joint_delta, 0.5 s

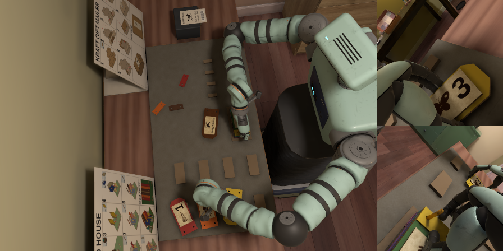R joints 66 39 -58 121 93 -78 20, 362 27 46, 0 0 -100, -1 100 0, 11, tips 14 22 91, 15 55 92, 5 38 53. L joints 103 62 -114 91 -93 111 -12, 441 303 27, -2 1 -100, 97 -22 -2, 56, tips 13 -5 104, 18 -73 105, 4 -74 105. Torso joints 193. Base. Camera 561 431 1248, 1 -36 -93, -99 11 -5

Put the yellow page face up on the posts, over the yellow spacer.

R500500500500500500500502t500498500i500502500m500500500 L500500500500500500500485t500492500i500506500m500504500 B500500500
